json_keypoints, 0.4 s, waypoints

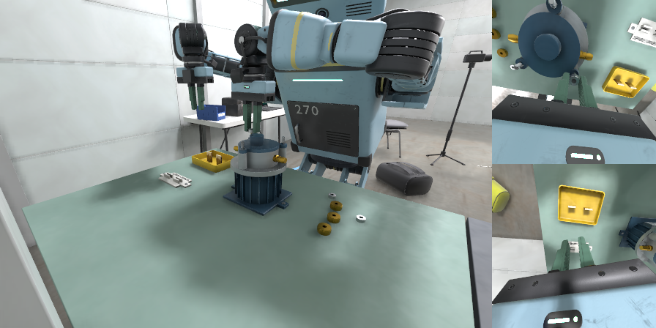R 429 -297 221, -1 0 -100, -30 95 0, 18. L 440 -51 182, 1 -1 -100, 1 -100 1, 19. Base. Camera 915 335 311, -71 -61 -36, -65 76 -1
{"right": {"points": [429.8, -297.2, 341.3, 434.7, -315.3, 221.3, 423.4, -279.3, 221.3]}, "left": {"points": [439.3, -49.1, 301.8, 440.3, -70.4, 182.1, 440.1, -31.3, 181.5]}, "base": [0.0, 0.0, 0.000]}

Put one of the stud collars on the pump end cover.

{"right": {"points": [429.9, -297.1, 341.3, 434.8, -315.2, 221.3, 423.5, -279.1, 221.3]}, "left": {"points": [439.3, -49.3, 291.5, 440.3, -67.9, 171.8, 440.2, -33.9, 171.3]}, "base": [0.0, -0.1, 0.000]}
